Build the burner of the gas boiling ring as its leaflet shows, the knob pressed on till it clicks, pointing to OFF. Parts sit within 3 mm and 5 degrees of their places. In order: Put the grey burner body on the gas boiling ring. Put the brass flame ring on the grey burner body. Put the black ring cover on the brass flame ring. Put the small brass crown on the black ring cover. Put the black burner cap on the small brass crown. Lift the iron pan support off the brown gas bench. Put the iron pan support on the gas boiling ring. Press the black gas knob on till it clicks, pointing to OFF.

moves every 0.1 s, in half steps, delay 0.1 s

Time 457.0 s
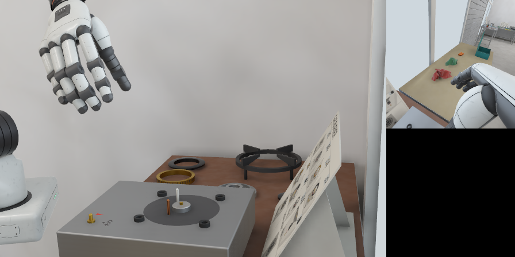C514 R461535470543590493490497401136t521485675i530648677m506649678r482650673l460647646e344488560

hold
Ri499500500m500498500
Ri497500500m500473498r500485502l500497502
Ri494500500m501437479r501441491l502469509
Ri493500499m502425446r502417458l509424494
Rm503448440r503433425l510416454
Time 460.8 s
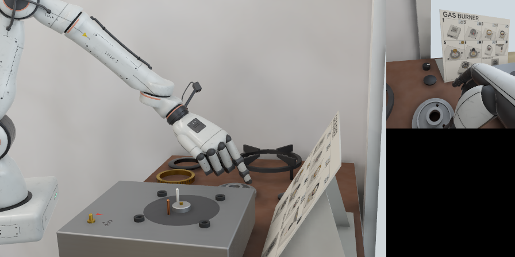C514 R519610563535591525559499419093t522489677i522645677m509562605r486557594l469556585e396490554

R511518517502498498500
R504506506
hold
hold
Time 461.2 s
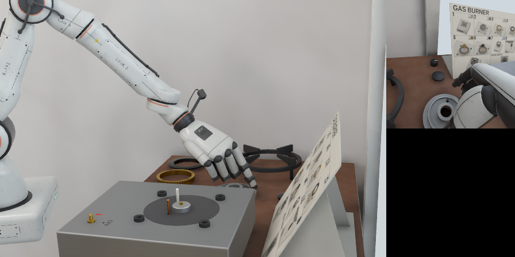C514 R522616568534590526561500421093t522489677i522645677m509562605r486557594l469556585e401492556

hold
hold
hold
R498496496
hold
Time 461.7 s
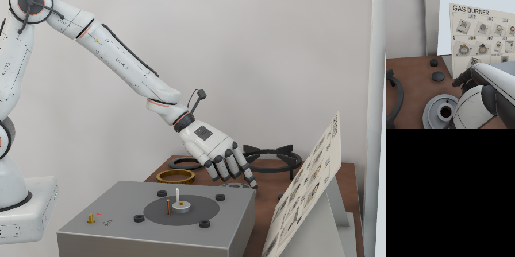C514 R523615568534590526561500421093t522489677i522645677m509562605r486557594l469556585e401492556

hold
hold
R498512504
R498528508
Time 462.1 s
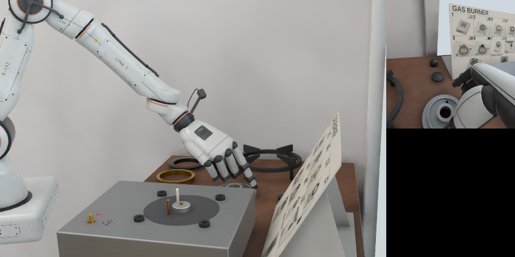C514 R523615567534590526561500421093t522489677i522645677m509562605r486557594l469556585e401492555

R498538508
R498536502
R498530500
R498522498
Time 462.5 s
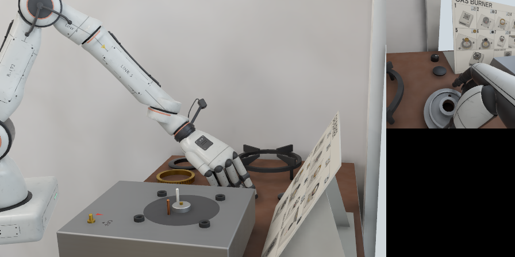C514 R523624569534590526561500421093t522489677i522645677m509562605r486557594l469556585e406494557

hold
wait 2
Rt499500500i499500500
hold
Rt499505500i499492501
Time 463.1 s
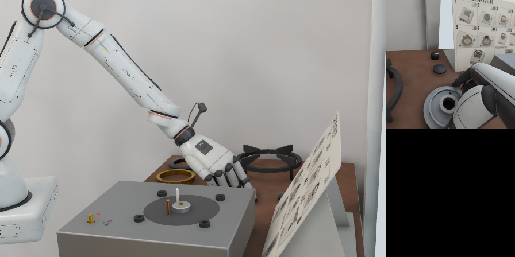C514 R523625569534590526561500421094t522488676i521645677m509562605r486557594l469556585e407495558

Rt499511500i500488501
Rt499513500i500487500
Rt499513500i500488500
R498504500t499506501i500494501r500500499
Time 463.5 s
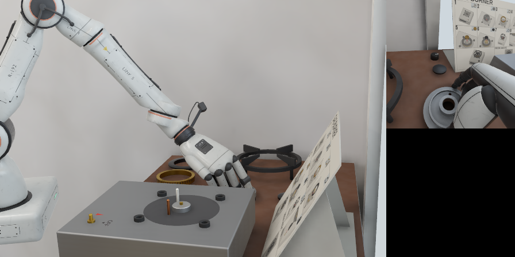C514 R523625569534590526561500421083t522495676i522636678m509562605r486557594l469556585e407495558

Rt499520503i500481503m500500496r500500496l501500497
Rt500534502i501467502
Rt501538501i502463501m500500495r500500496l501501496
Rt501538500i502462500m500500495r500500496l501501496
Rt500538500r500500496
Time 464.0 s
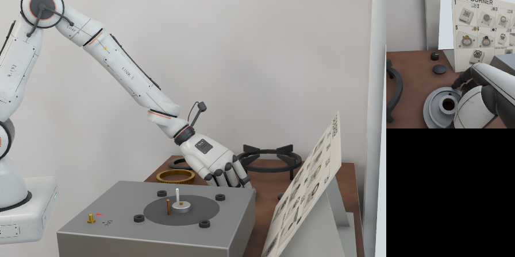C514 R522625569534590527561500421079t523497677i521635678m509562601r486557590l470556581e407495557

Rm501500496r500501496l500501497
R498504500m501500496r500501496l500501497
R498498500m500500496r500501496l500501497
R498488500m500500496r500501496l500501497
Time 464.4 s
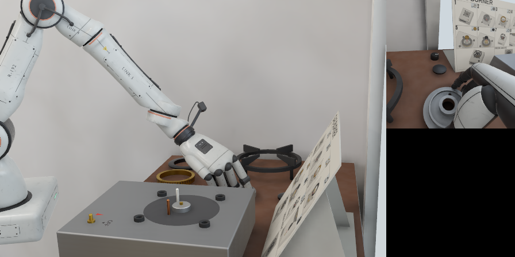C514 R522625569534590527561500421079t523498677i522634678m509562596r486557586l470558577e407495557

R498470500m500501496l500501497
R500448498r499502498
R500430496500504498500t503538500m500502498r499502498
R496418494500512500500
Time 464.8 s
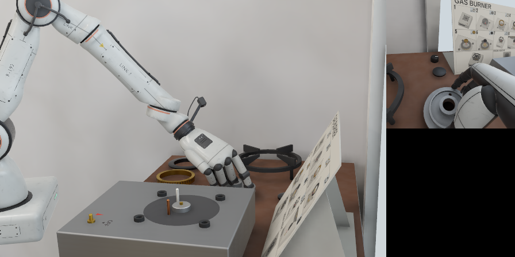C514 R522620569534590526561500420079t521498677i521634678m509563590r486559581l469559573e403493557

R491412488500522500500
R487414479500530500500
R482424467500534502500
R480434459500534502500
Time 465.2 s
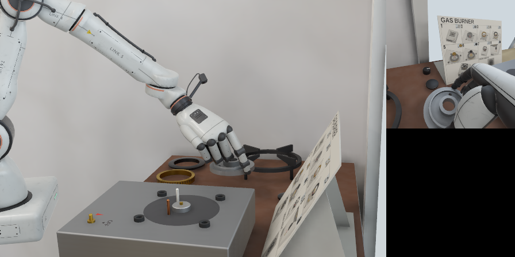C514 R521604566538590522550500414080t522498677i521634678m509564589r486560580l469559573e394489555

R477446453500534500500
R477458449500534500500
R475468447500536500500
R475476445500536500500
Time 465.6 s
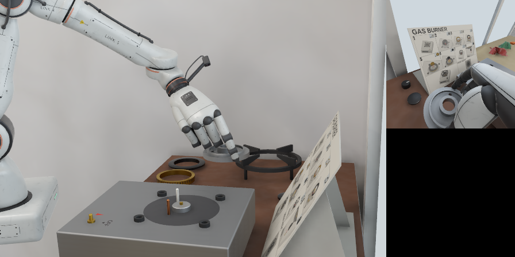C514 R516591555543590510523500403080t522498677i521634678m509564589r486560580l469559573e389488554

R477480443500536500500
R477484443498536500500
R475488443498536502500
R475488445500536500500
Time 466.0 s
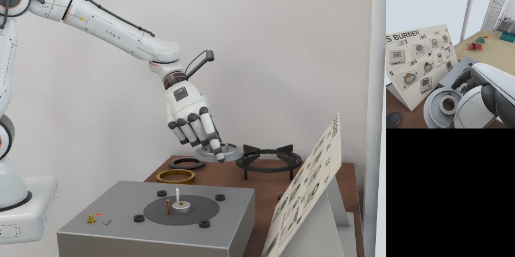C514 R511587543544590499496500400080t522498677i521634678m509564589r486560580l469559573e389488553

R477490443500536500500
R476492441498536500500
R477492443498536500500
R474492441498536500500
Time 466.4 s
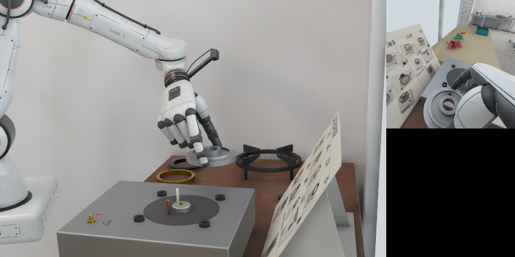C514 R506585531542590488470501405080t522498677i521634678m509564589r486560580l469559573e392488552

R474492439498536500500
R474494437498536502500
R474496437500536502500
R472498434500536500500
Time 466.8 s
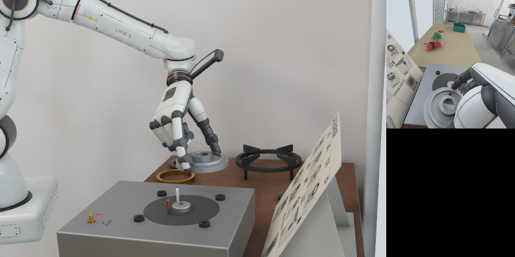C514 R500584519537590478448501414080t522498677i521634678m509564589r486560580l469559573e396490551

R472500432498534500500
R472502430498534500500
R472506432498530500500
R472508438498524500500
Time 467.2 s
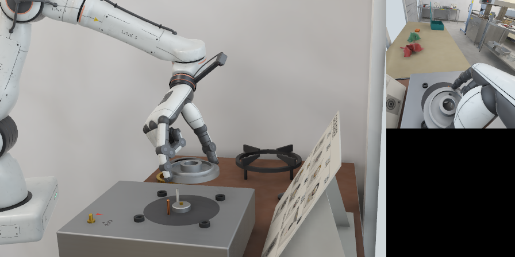C514 R493585502529590468425501433080t522498677i521634678m509564589r486560580l469559573e400491547

R479510453498516500500
R484512469498508500500
R491510483
hold
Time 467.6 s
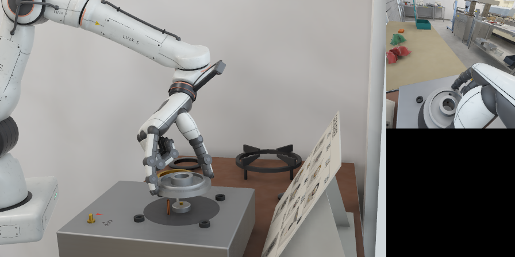C514 R489588491525590464418500443080t522498677i521634678m509564589r486560580l469559573e403492544

R498496500500500500500
Rt504538500r500502499
hold
hold
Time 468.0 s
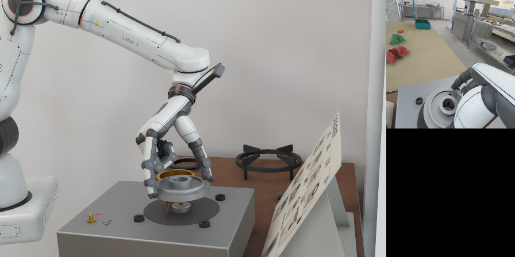C514 R488589490524590464417500444080t522498677i521634678m509564589r486560580l469559573e403492544

hold
hold
R496496502
hold
Rt501538500
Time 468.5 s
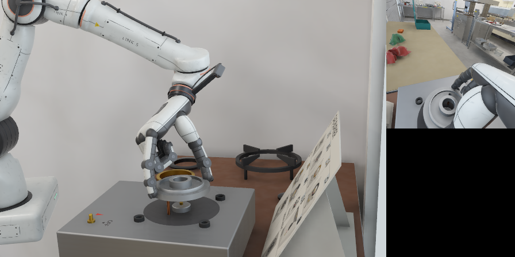C514 R488589490524590464417500444080t523498677i521634678m509564589r486561579l469559573e403492544

hold
R498498500
R498500498502500500500
R496502498504498500500
R496504498
R496508500
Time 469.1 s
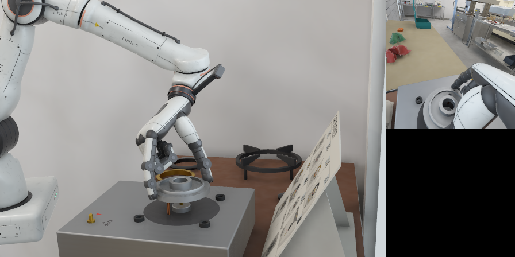C514 R488590490524590465418501443080t523498677i521634678m509564589r486561579l469559573e403492544

R498512500
R498514500
R496516500
R496518500
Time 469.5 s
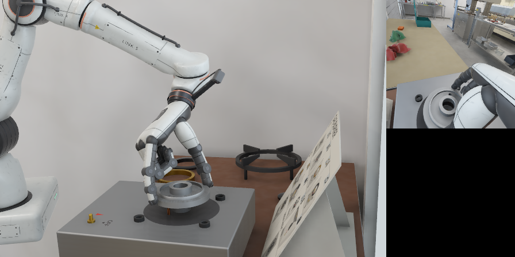C514 R488593490525591466418501443080t523498677i521634678m509564589r486561579l469559573e404493543

R498520500
R498518500
R498514502
R498510502
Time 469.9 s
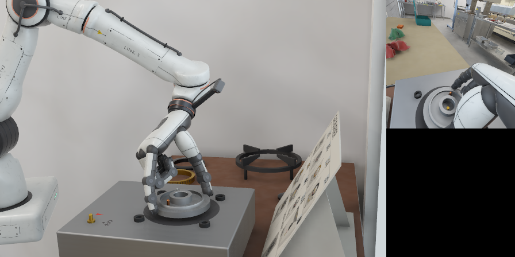C514 R488598490525591466418501443080t523498677i521634678m509564589r486561579l469559573e406494543

R498504500t500538500
hold
hold
R498500500t501519502i501481502
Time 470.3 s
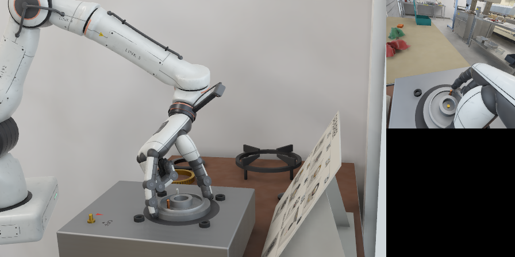C514 R488600490525591466418501443080t522498677i521634678m509564589r486561579l469559573e407494543

Rt501500500i500499500
Rt501499500i500501500
Rt501499500i500501500
Rt501499500i500501500
Rt500498500i500502500
Rt500496500i500505500m500498506r500497504l501498503
Rt499497500i500505500m500499508r500496505l501496505
Ri500502500m500500508r500497509l501498508
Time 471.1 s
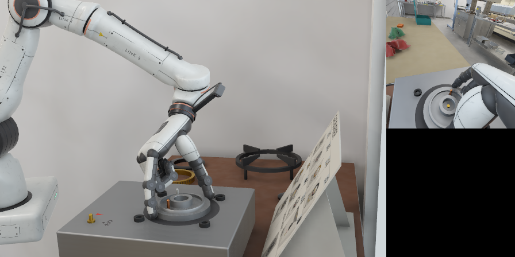C514 R488600490525591466418501443086t523494677i521639678m509564589r486561580l469559573e407494543

Rm500500508r500499507l500500505
Rm500499507r500499505l500500503
Rm500499506r500500503l500500502
Rr500500503l501500502
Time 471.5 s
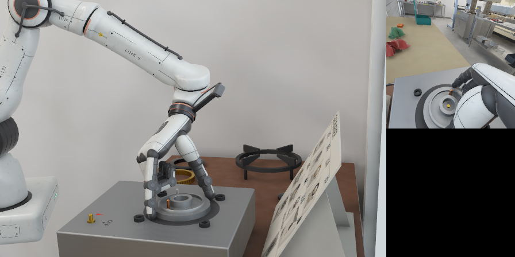C514 R488600490525591466418501443090t522491677i521642678m509562602r486557590l469556581e407494543

Rr500500503l501500502
Rl501500502
R498490500t499499500i500501500l500499502
R498474500
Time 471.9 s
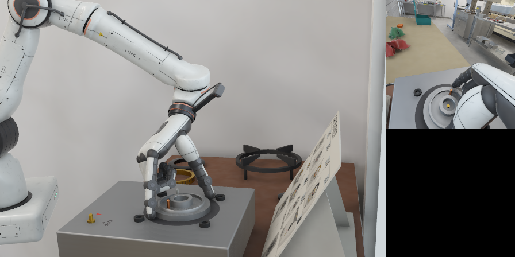C514 R488600490525591466418501443089t522491677i521642678m509562605r486557593l470556583e407494543

R496460508500498500500
R496456526500496500500
R495460552500490500500
R493470577500480500500
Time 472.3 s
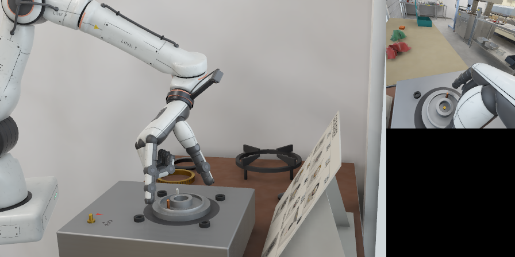C514 R488593493525591467419501442091t521490677i521643678m509562605r486557594l469555585e403492544

R489478591500472500500
R490484595500466500500
R489488591500464500500
R491490585502464500500
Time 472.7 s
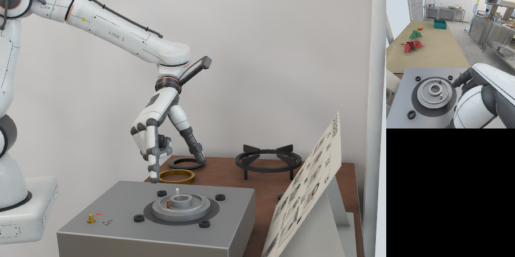C514 R487587512532591472432501427091t521490677i521643678m509562605r486557594l469555585e392488549

R491494581502464500500
R491498577502464500500
R492502573502464500500
R492504571502464502500
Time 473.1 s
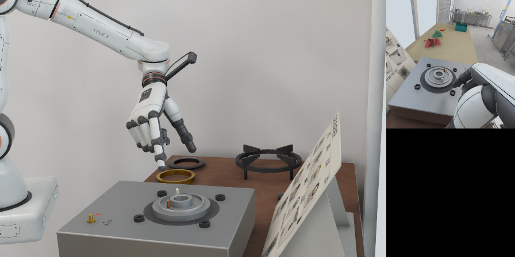C514 R486586531538590481455500411091t521490677i521643678m509562605r486557594l469555585e382486551

R492508571502464502500
R492510571502464500500
R492514569504464500500
R492518567504464500500
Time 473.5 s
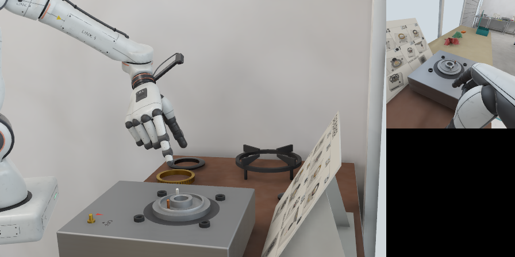C514 R484589550542591493484500401091t521490677i521643678m509562605r486557594l469555585e375485551

R494520566502464500500
R494524566502464500500
R492528567502464500500
R492530569502464500500
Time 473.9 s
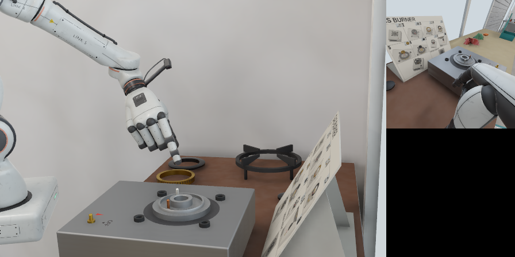C514 R483594565542591505511500401091t521490677i521643678m509562605r486557594l469555585e372485550

R494534570504464502500
R492540573504464502500
R493542577502464500500
R493544581502464500500
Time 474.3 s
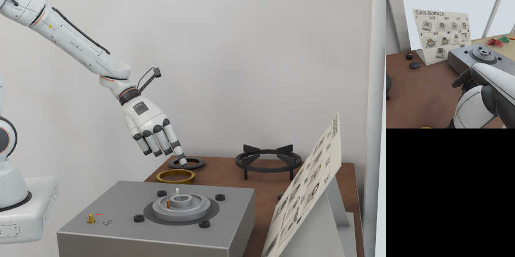C514 R482601580539591515534501406091t521490677i521643678m509562605r486557594l469555585e373485551

R493546583502468500500
R492544573502478500500
R493538558502488500500
R497532542504494502500
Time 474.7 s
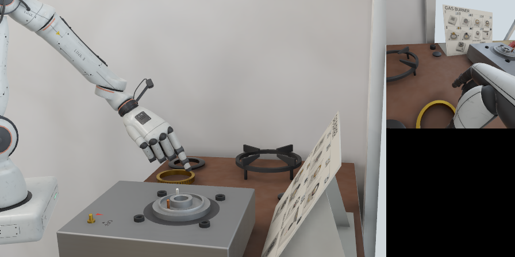C514 R480612600535591523555500416091t521490677i521643678m509562605r486557594l469555585e378486558

R497520524
R498508508
hold
R500498498500500500500
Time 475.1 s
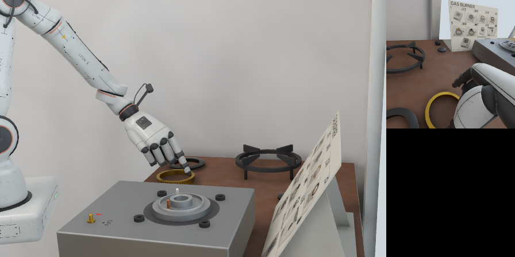C514 R479616605534591525556502417091t521490677i521643678m509562605r486557594l469555585e382487562

hold
hold
R504512496
R506528494
R504536496
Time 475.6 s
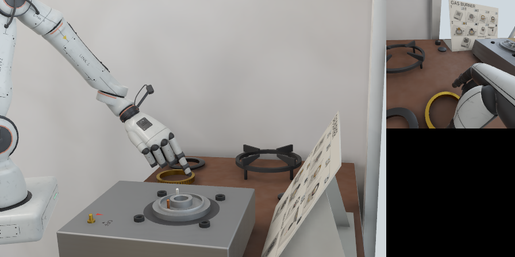C514 R480618604534591525556502417091t521490677i521643678m509562605r486557594l469555585e383487563

R500534498
R498526498
R498518496
R500508498
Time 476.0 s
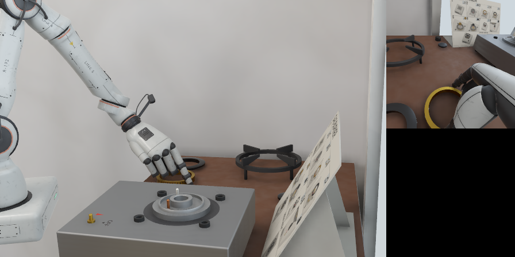C514 R480625604534591525556502417091t521490677i521643678m509562605r486557594l469555585e387489567

R500502498
R500502498502500500500
hold
hold
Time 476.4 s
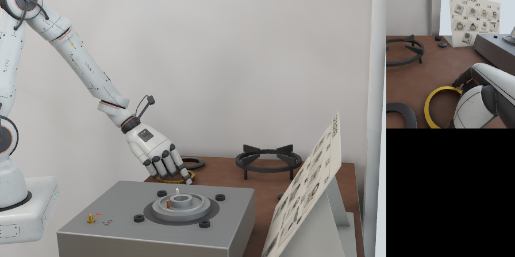C514 R480625604535590525556501417091t521490677i522643678m509562605r486557594l469555585e388490568

Rt500503500i500497500
Rt500508500i500491500
Rt500512500i500487500
Rt500512500i500485501
Rt500504501i500493502
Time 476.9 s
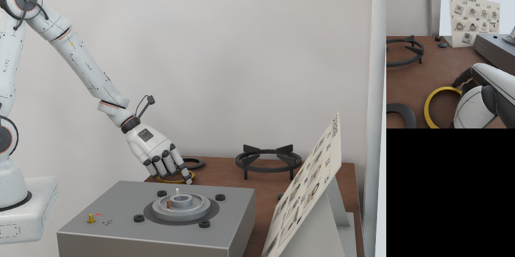C514 R480625604535590525556501417082t522496677i522639677m509562605r486557594l469555585e388490568

Rt500512502i500486503m500500496r500501497l501501497
Rt500522502i500476502m500499495r500500496l501501496
Rt500525502i500473502m500500495r500500496
R498504498t500525501i500473501m500500495r500500496l501501496
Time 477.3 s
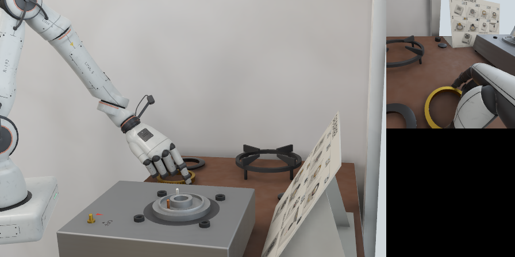C514 R480625604535590525556501417077t522500677i522635678m509562602r486557591l470556582e388490568

R498494498m500500496r500500496
R500482498m500500496r500501496l501501497
R502460492m500500496r500501496l500501497
R501442482t502525501m500500496r499501496l500501497
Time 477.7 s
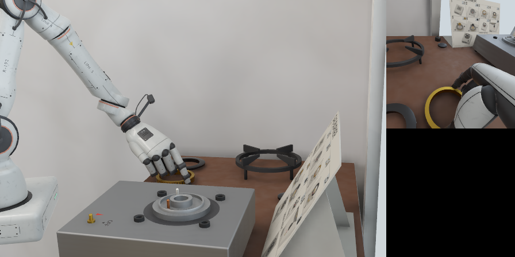C514 R480624604534591525556502417076t521500677i521634678m509562596r486557586l470557578e387489567

R500434460500502500500m500500496r499501496l500501497
R502432440500504500500
R505436424500506500500m500501497r500502498l500501498
R507440411500510500500
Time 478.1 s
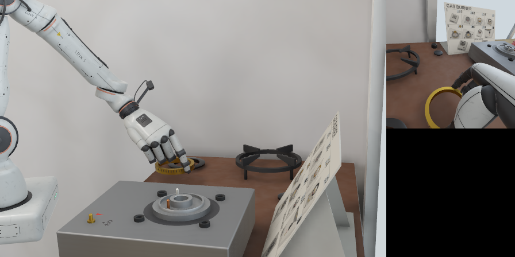C514 R481613598535591525555502417077t521500677i521634678m509562592r486558582l469559574e377486556

R507444407500512500500t501525501m500502499r500502498
R506450405498514500500
R506452401498516498500
R506454401498516498500
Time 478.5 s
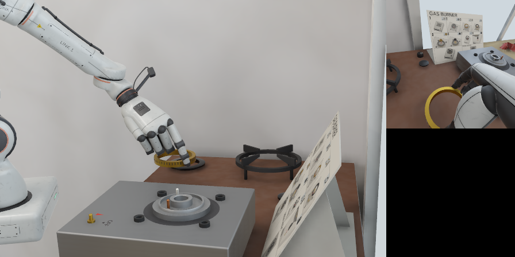C514 R482599576536591522548503412077t521500677i521634678m509564589r486560580l469559573e365484546

R506456401498516500500
R508458399498518500500
R508462399498518498500
R508464397498518498500
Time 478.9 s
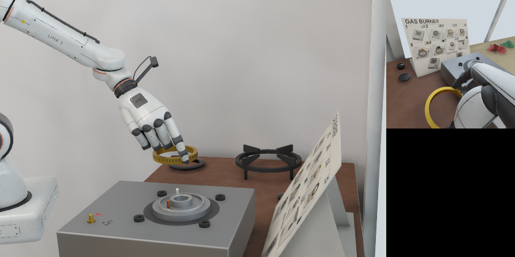C514 R484590555538591519538503407078t521500677i521634678m509564589r486560580l469559573e356485543

R506468397496518500500
R508472397496518500500
R508478395498518498500
R508482395498518498500
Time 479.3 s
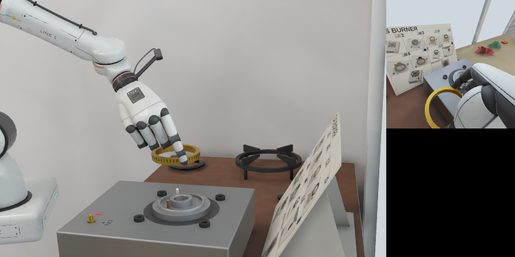C514 R485584535540591514528503404078t521500677i521634678m509564589r486560580l469559573e352485545

R508486393496518500500
R510492393496516500500
R508502395496514498500
R506510405496514498500
